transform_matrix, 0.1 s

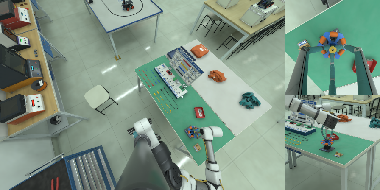R 493 -210 109, 0 0 -100, 79 61 0, 21, tips 0 -16 198, 15 9 199, -15 8 199. Base. Camera 3 40 1184, 16 33 -93, 89 -46 0
matrix: -0.615 0.789 -0.003 0.493 0.789 0.615 0.000 -0.210 0.002 -0.002 -1.000 0.109; gripper: 0.021; thumb: 0.000 -0.016 0.198; index: 0.015 0.009 0.199; middle: -0.015 0.008 0.199
base: 0.000 0.000 0.000

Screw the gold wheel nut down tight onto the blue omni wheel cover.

matrix: -0.043 0.999 -0.003 0.493 0.999 0.043 0.003 -0.208 0.003 -0.003 -1.000 0.109; gripper: 0.006; thumb: 0.000 0.000 0.192; index: -0.009 -0.004 0.189; middle: 0.008 -0.004 0.189
